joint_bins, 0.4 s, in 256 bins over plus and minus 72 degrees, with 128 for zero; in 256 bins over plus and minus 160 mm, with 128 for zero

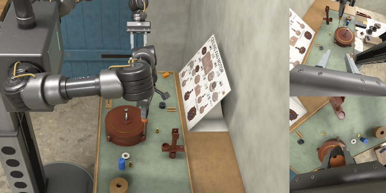R joints 106 12 -110 106 -69 11 20, 482 -94 210, 0 0 -100, -30 -95 0, 33. L joints 70 61 -55 115 -72 24 60, 462 244 289, 1 -71 -71, -100 -1 0, 46. Torso joints 811. Base. Camera 405 -1148 1294, 5 73 -69, 100 -4 4

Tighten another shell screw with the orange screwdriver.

127 129 130 129 127 127 220 1 128 128 128 128 128 128 128 107 128 128 128 128
